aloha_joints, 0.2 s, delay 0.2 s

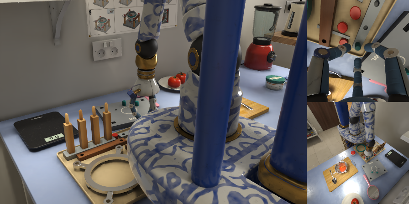R joints 20 36 7 129 -15 15 10, 395 -86 61, 0 0 -100, 98 -19 0, 34, tips 0 -25 146, 21 12 147, -22 12 147. Torso joints 565. Base. Camera -299 485 526, 69 -60 -42, -65 -76 1
[0.357, 0.637, 0.115, 2.251, -0.254, 0.264, 0.176, 0.24, 0.000, -0.025, 0.146, 0.021, 0.012, 0.147, -0.022, 0.012, 0.147, 0.565, 0.000, 0.000, 0.000]

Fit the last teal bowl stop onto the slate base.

[0.338, 0.683, 0.096, 2.241, -0.259, 0.227, 0.184, 0.24, 0.000, -0.025, 0.146, 0.022, 0.013, 0.147, -0.022, 0.012, 0.146, 0.565, 0.000, 0.000, 0.000]
